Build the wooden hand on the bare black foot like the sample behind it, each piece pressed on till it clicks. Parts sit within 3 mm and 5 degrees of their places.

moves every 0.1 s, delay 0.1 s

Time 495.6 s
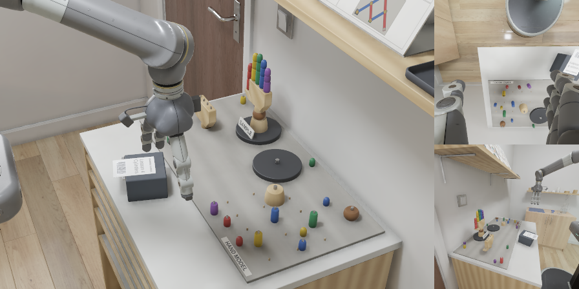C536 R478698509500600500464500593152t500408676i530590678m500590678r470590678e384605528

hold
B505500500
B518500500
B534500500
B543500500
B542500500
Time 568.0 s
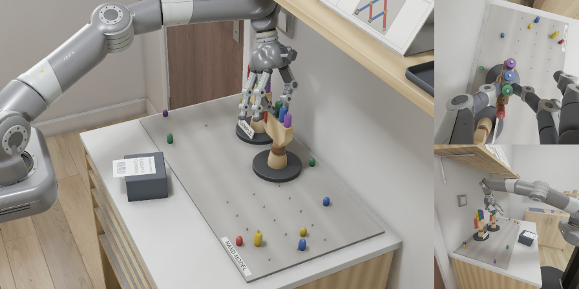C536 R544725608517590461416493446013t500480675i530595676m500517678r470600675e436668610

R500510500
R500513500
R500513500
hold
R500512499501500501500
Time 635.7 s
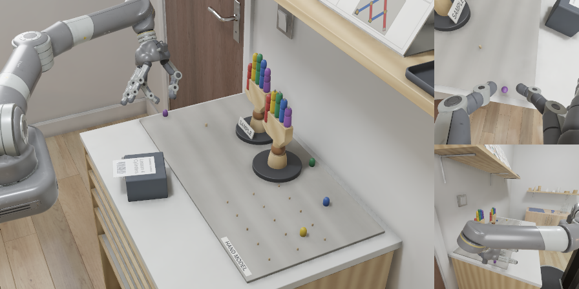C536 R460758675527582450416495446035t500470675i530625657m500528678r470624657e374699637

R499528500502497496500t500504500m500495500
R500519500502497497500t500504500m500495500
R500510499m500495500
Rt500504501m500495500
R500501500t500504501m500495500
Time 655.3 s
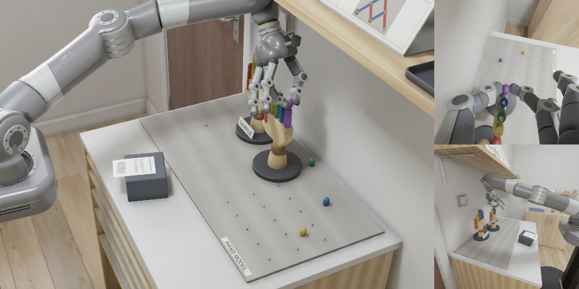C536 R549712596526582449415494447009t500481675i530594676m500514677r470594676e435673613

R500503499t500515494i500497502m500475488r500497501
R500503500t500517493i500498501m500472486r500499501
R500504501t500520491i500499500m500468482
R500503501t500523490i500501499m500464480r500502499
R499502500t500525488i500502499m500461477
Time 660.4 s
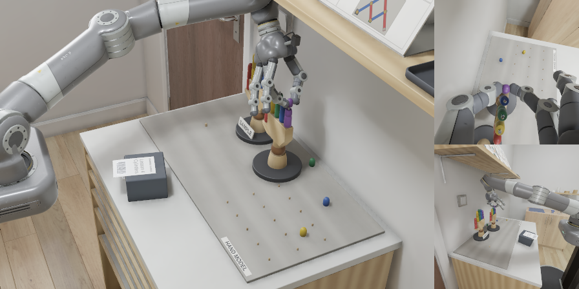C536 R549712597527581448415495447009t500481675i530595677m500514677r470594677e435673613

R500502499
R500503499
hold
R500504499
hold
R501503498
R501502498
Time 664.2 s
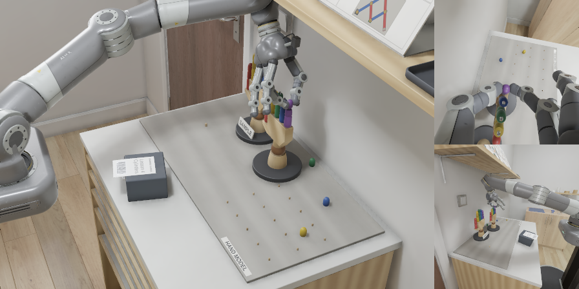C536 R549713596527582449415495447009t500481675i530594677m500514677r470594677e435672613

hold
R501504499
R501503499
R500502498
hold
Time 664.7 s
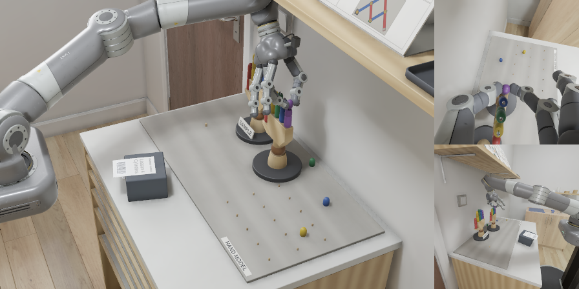C536 R549713596527582449415495447009t500481675i530594677m500514677r470594677e434672614

R499503499
R500504499
hold
hold
R500503499
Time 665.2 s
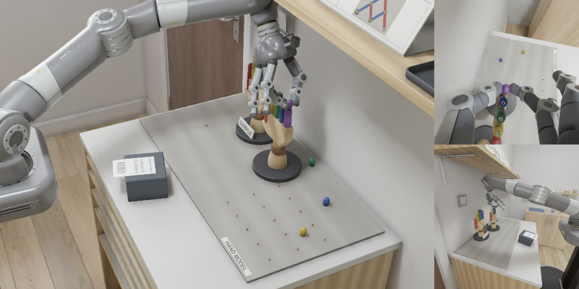C536 R549713596527582449415495447009t500481675i530594677m500514677r470594677e434672614

R499502499
R499503499
hold
hold
R500506499499501501500t500526488i500501500m500460476
R500509500499501502500
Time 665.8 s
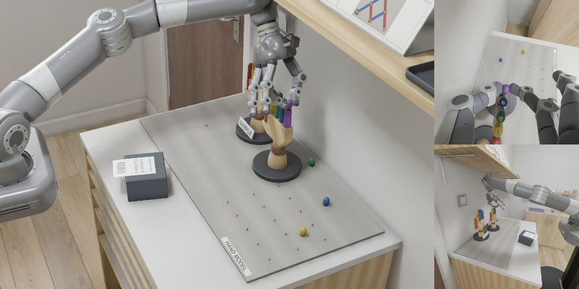C536 R549713596527582449415495447009t500481675i530594677m500514677r470594677e434672614

R500511500
R500512499
R500511499
R501509499
hold
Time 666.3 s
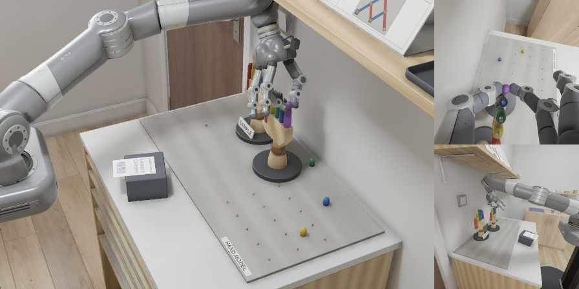C536 R549714596526581448415494448009t500481675i530595677m500514677r470594677e435673614

hold
R500505499t500514494m500478490
R500503499500501501500t500499500m500499500
Rt500498500m500501500
R501501499t500498500m500503500
R502490498500498500500t500497500m500503500
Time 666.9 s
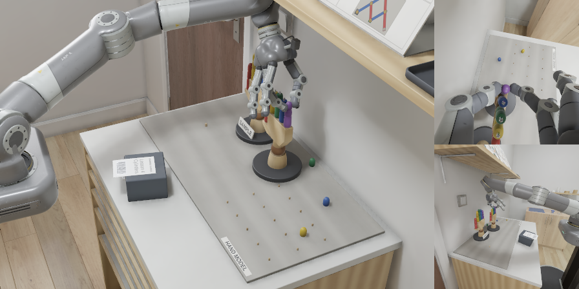C536 R549715596525582448415494448014t500479675i530595677m500516677r470594677e435673613

R506479495500495500500t500492500i500509496m500509500r500509496
R516484485500485500500t500491500i500517491m500511500r500517491
R528498474500475500500t500493500i500521487r500522486
R529512469500471500500i500517488m500506501r500518487
R525521467500470500500i500514489r500512491
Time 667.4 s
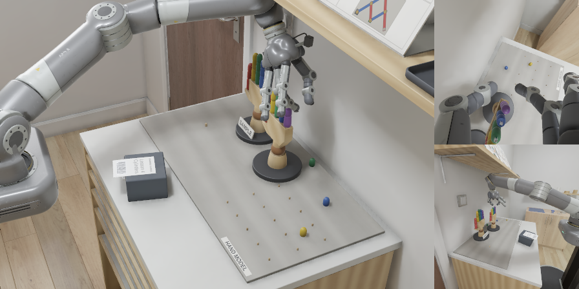C536 R558710588538582457432493427033t500470675i530612667m500527677r470612667e434667612

R521529465501470499500r500509493
R518535463501469499500i500506495r500506495
R512540466500470499500e508468473
R507542470500472499500e513469465
R505541477501474499500
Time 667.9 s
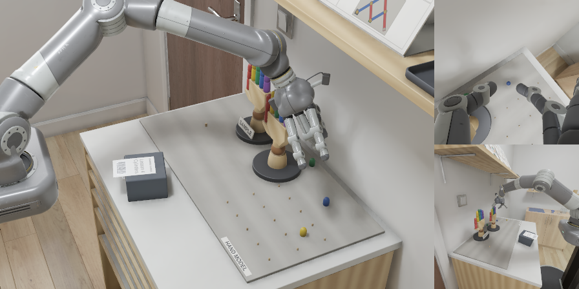C536 R568729570554582484482493402036t500469675i530624657m500529678r470624658e435653603

R505538483501475499500
R506536488501475500500
R507534492501474500500
R508532493501475500500
R507529494501480499500
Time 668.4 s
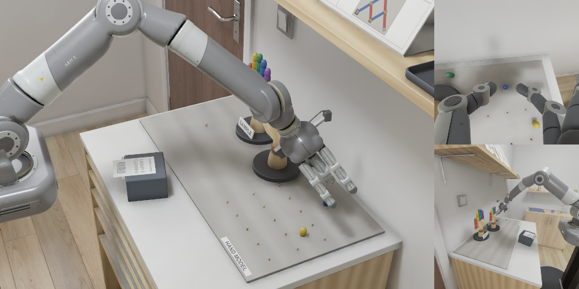C536 R572749563556582511529493405036t500469675i530624657m500529678r470624657e448643576

R505524497501486499500
R502514499501493500500
hold
R500500501
R500500501500500500500
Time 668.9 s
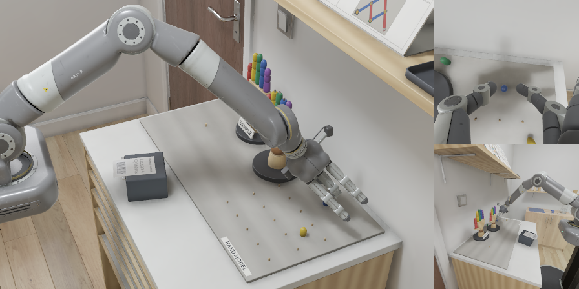C536 R573757562553582522545494411036t500469675i530624657m500529678r470624657e455646563

R500502500t500502501m500496500
R500512500501499500500t500504501m500494500
R501524501
R502528501501498501500t500505500m500494500
R501523501502498501500t500506500m500494500e510515495
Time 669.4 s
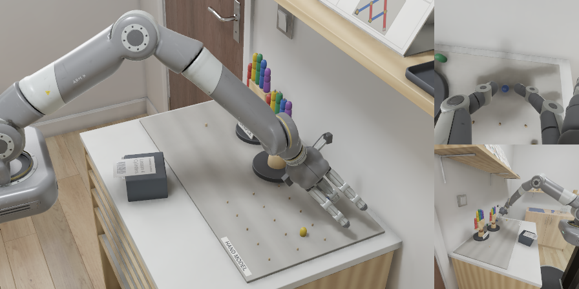C536 R574764563552582523546495412028t500472676i530624657m500523678r470624657e458649562

R500514500t500506500m500494500
R500506500t500505500m500494500
R500502500t500506500m500494500
Rt500506500m500494500
Rt500504498m500493497
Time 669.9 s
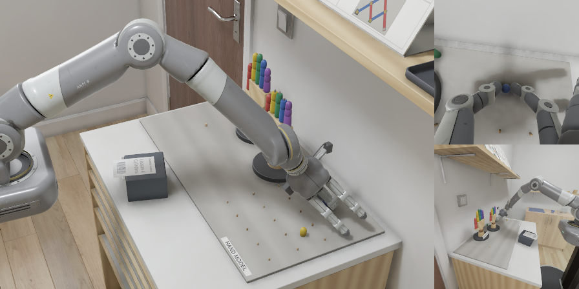C536 R574769563552582525548497412013t500479676i530624657m500516679r470624657e460654561

Rt500514494i500497502m500478489r500495504
Rt500523488i500493506m500464479r500493506
Rt500527486i500493506m500460475r500492506
R500498500t500527487i500492506m500460476r500492506
R499488500499501500500i500492506r500492506
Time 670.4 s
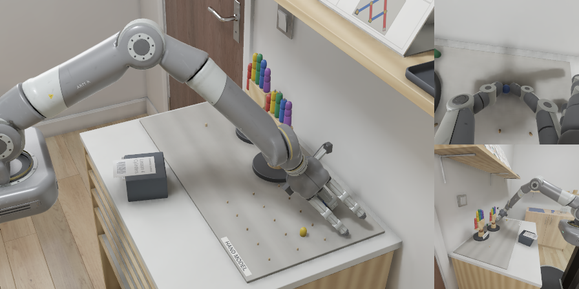C536 R574770563552582525548497412009t500482675i530618662m500514678r470617663e461654561

R496477501499504499500i500492506r500492505
R482467503498509499500i500492505r500492505
R466462503498513499500i500492505r500492505
R460460505499516500500i500494504r500492505
R462463506499518501500i500493504r500492505
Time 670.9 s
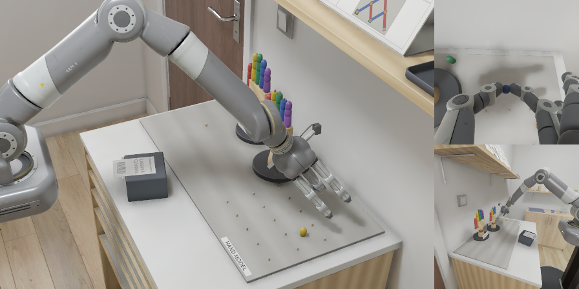C536 R564754564556581515533494406009t500482675i530606671m500514678r470606671e450640566

R467469509499518501500r500491504e458476534
R472473512499517500500i500497501r500493503e462485532
R476475511499517500500i500498501r500495502e463493537
R478476513500517501500i500497501e464501542
R479477517500517501500e465507543
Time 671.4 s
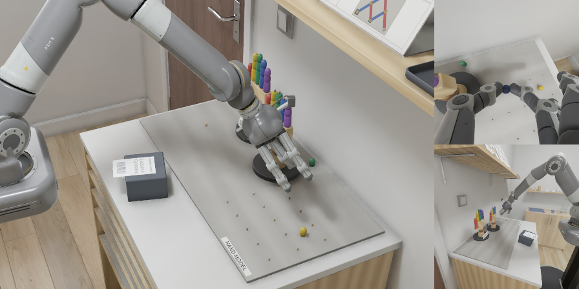C536 R548738569558582496501494400009t500482675i530600674m500514678r470595676e428628583

R480478518499517501500e466511542
R481478518499517500500i500497501e468514539
R479475522499520500500e466520542
R476470527499524501500e465529546
R477466533499526500500e471536544
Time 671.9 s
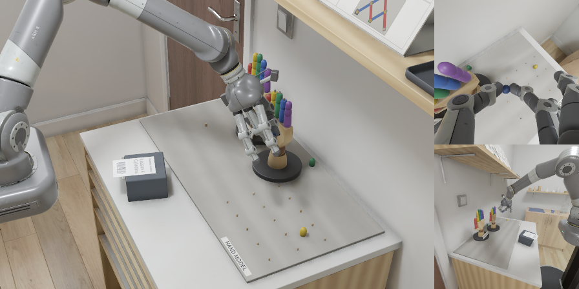C536 R536724579552582477467495406009t500482675i530595676m500514678r470595676e409633604

R480465538498527500500e483531530
R493468537498525501500e506520512
R513474531499520501500e529519503
R527481526500515500500
R532490521500509500500
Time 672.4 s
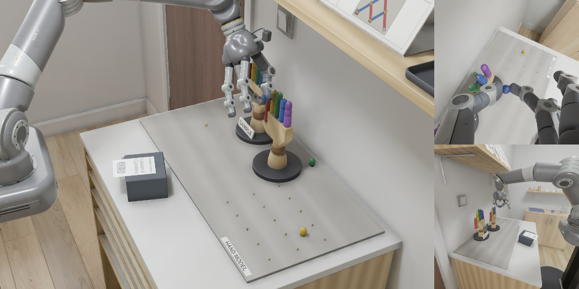C536 R535707598537582456429494430009t500482675i530595676m500514678r470595676e411649617

R533496515500504500500
R526502508
R517507504500500500500
R507506502
R502502501
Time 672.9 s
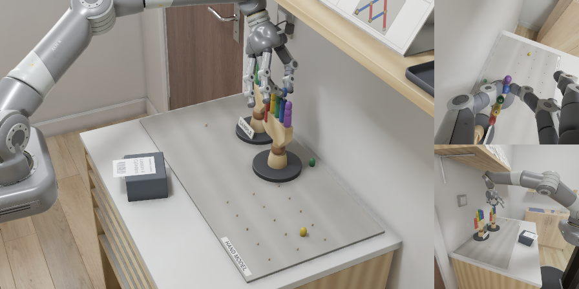C536 R546707602535582454426493433009t500482675i530595676m500514678r470595676e425657613

hold
hold
R500501500
R500502499
R500503499
R500505499
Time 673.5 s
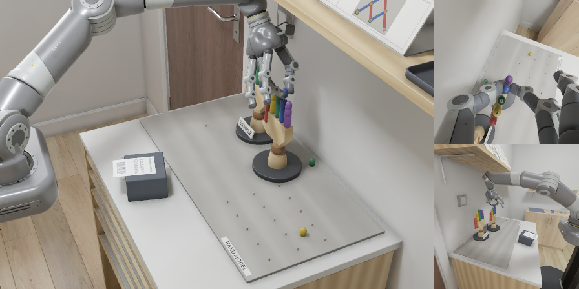C536 R546708602535582454426494433009t500482675i530595676m500514678r470595676e425657613

R500509500
R500512500
R500510500
hold
R500506500
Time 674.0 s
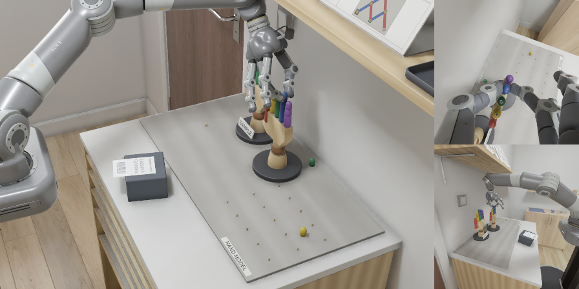C536 R546710602536581454426494433009t500482675i530595676m500514678r470595676e425658614

hold
R500505500t500520491m500468483
R500503500t500507498m500488496
R500501500t500499500m500501500
R500500500t500498500m500502500
R501499499t500497500m500503500
R504491495499498500500t500496500m500503500
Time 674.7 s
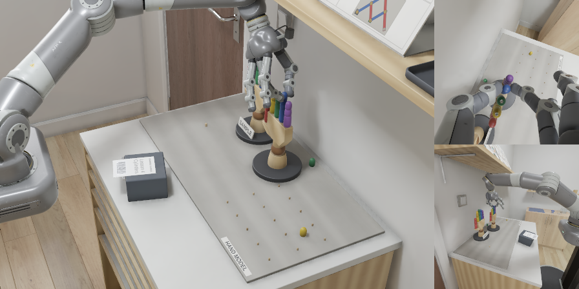C536 R546710602535582454426494433014t500480675i530595676m500517678r470595676e425658614

R508486488499494500500t500486500i500514493m500514500r500514493
R517496475500486500500t500488500i500520489m500512500r500517491
R527511462501478499500t500492500i500522486r500517490
R532522456501474499500i500515489r500516489
R533525455500472499500i500511491r500514490
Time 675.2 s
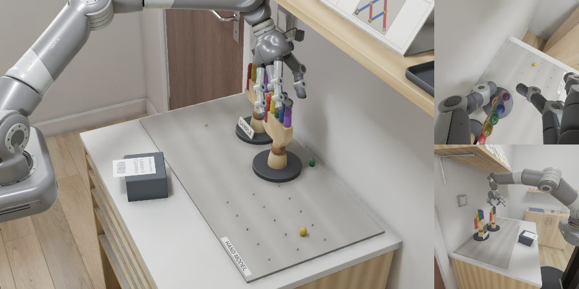C536 R554709592544581462441493419038t500468676i530613667m500529678r470610668e425651610

R533526461500473499500i500507494r500511492
R532525468500474498500
R530527477501475498500r500502498
R527531490501476498500i500501499
R525535501501476497500r500502498
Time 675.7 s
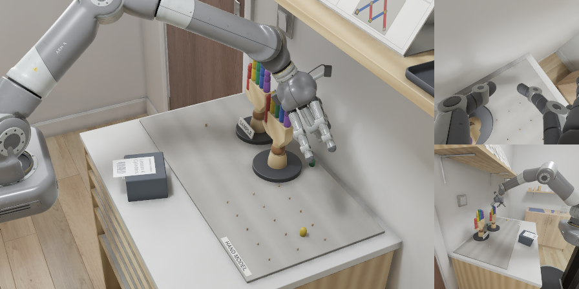C536 R572724574557581487487493401039t500468676i530624657m500530678r470623659e437640589

R519539515501475497500r500503497
R514541526501474498500i500501500
R509545528501478498500
R506550521501485499500
R503545513502491499500r500504496
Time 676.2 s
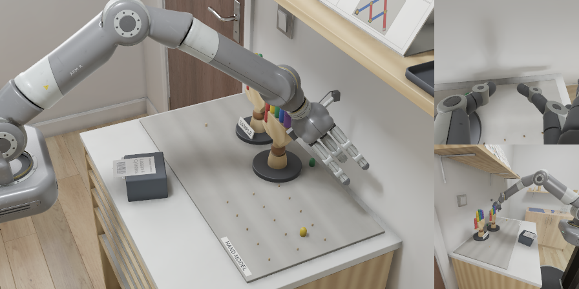C536 R581749584559579515533493406039t500468676i530625656m500530678r470622659e455648566

R501535505
R500520501
hold
hold
hold
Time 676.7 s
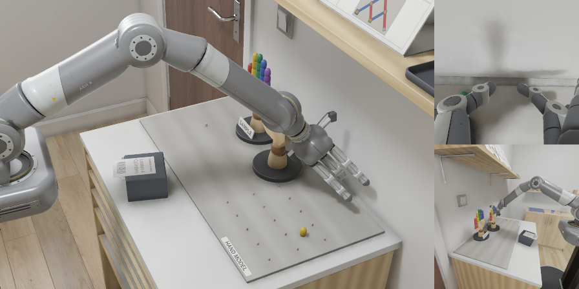C536 R582761586559578519538494408039t500468676i530625657m500530678r470622659e459653563

Rt500493500i500501499m500506500r500506495
Rt500474501m500516502
Rt500474501m500517502r500504496
Rt500482501i500501499m500517501r500501499
Rt500483500m500517500
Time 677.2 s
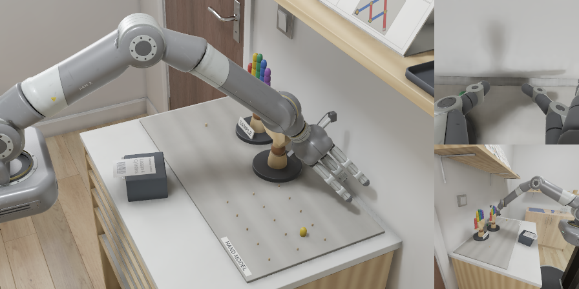C536 R582761586559578520538494408068t500451677i530626656m500543680r470627655e459652562

Rt500486500m500517500
Rt500487500m500517499
Rt500489500m500517498
Rt500491500m500517497
Rt500491500m500517496
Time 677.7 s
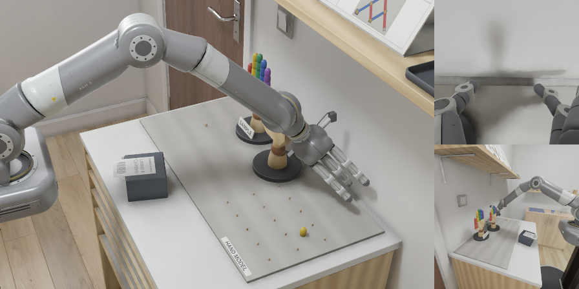C536 R582761586559578520538494408112t500431677i530626655m500567679r470627655e459653562

Rt500492499m500517495
Rt500492499m500517494
Rt500497501m500495504
Rm500501501
Rt500498501m500510497
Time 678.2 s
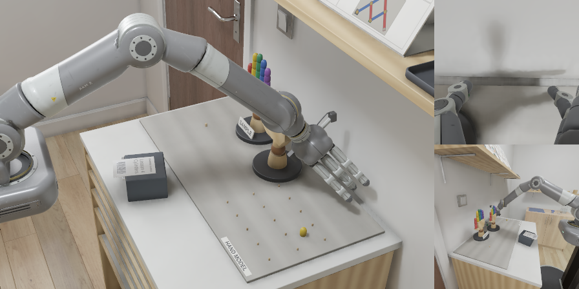C536 R582761586559578520538494408145t500421677i530626655m500589674r470627655e459653562

Rt500494499m500517493
Rt500491498m500517492
Rt500490498m500513493
Rt500491498m500510495
Rt500492498m500507497
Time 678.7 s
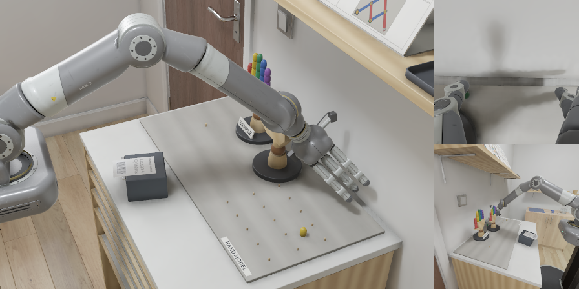C536 R582761586559578520538494408152t500414676i530626655m500604669r470627655e459653562

Rt500490497m500505498
Rt500490496m500505498
Rt500490495m500505497
Rm500506497
Rm500506497
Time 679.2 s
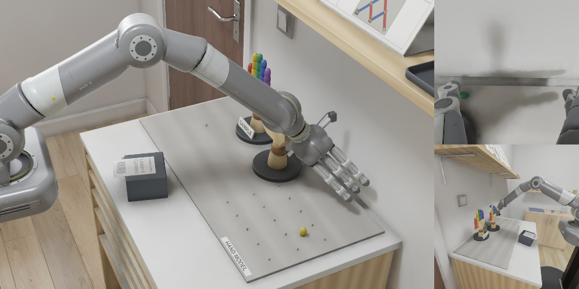C536 R582761586559578520538494408152t500400672i530626655m500614664r470627655e459653562

Rt500499500m500502500
Rt500499500m500507495
Rm500507494
hold
Rt500500499m500503497
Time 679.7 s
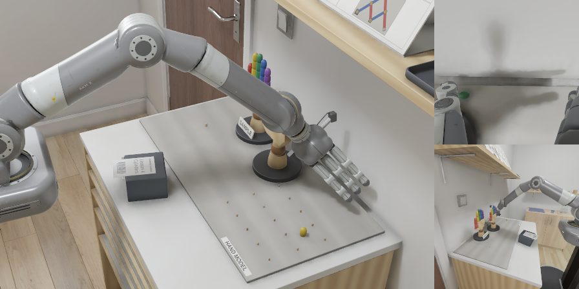C536 R582761586559578520538494408152t500395670i530626655m500623658r470627655e459653562

hold
hold
Rt500499500
Rt500499500
hold
